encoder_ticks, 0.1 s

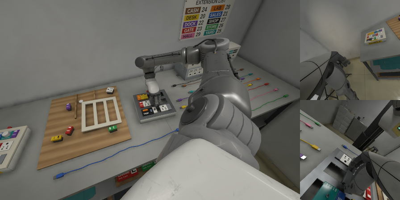R joints 32 83 -49 98 115 -93 -126, 413 -524 63, 0 0 -100, -81 59 0, 40, tips 14 21 134, 26 77 135, 7 77 135, -11 46 60. L joints 35 137 -59 133 103 -19 18, 406 562 309, 0 0 -100, -100 0 0, 104, tips 9 10 133, 25 -112 135, 6 -113 135, -11 -113 131. Torso joints 783. Base. Head -52 46. Camera 101 -63 643, 42 -55 -72, -79 -61 0
2416,2997,1488,3158,3354,986,611,40,14,21,134,26,77,135,7,77,135,-11,46,60,2449,3612,1372,3558,3216,1828,2257,104,9,10,133,25,-112,135,6,-113,135,-11,-113,131,783,0,0,2048,1451,2570

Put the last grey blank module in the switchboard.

2418,2996,1489,3152,3354,981,608,39,14,20,134,26,78,136,6,78,135,-11,46,60,2449,3613,1373,3558,3216,1828,2258,104,9,10,133,25,-112,135,6,-113,135,-11,-113,131,782,0,0,2048,1452,2570
